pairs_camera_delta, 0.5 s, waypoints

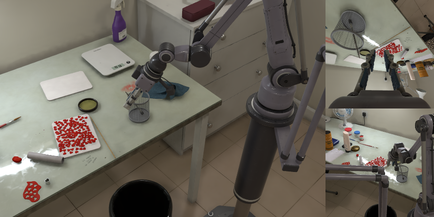R -111 -24 1200, -52 61 60, -22 59 -78, 24. Camera 917, 2 -75 -66

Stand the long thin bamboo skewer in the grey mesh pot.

position x=-50 y=+97 z=-28 rotation rx=+1.5 ry=+27.7 rz=+20.2
